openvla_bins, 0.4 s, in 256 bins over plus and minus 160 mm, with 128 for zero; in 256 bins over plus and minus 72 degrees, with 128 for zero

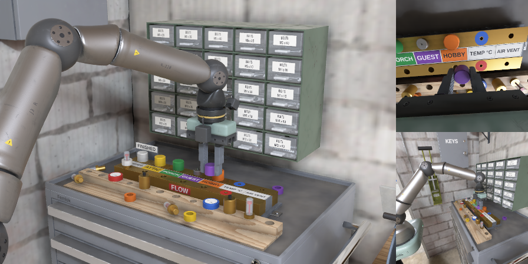R 32 88 1177, 1 96 28, 83 15 -54, 29. Camera 493, 0 -96 -28

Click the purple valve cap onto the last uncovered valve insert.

107 117 186 128 128 128 53
